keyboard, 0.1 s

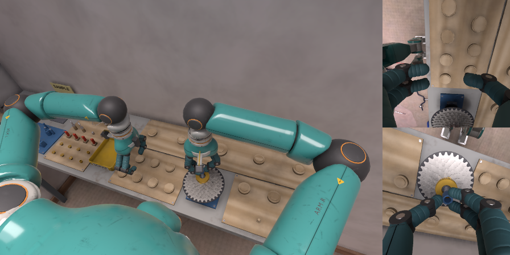R -28 590 360, -4 100 1, -100 -4 3, 7, tips 0 -13 146, 12 11 146, -12 10 147. L -245 609 413, -2 100 0, 37 1 93, 45, tips 0 32 130, 12 -30 131, -12 -31 131. Base. Camera 749, -8 74 66, 99 10 0

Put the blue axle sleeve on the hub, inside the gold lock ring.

R> a1 f1 x7
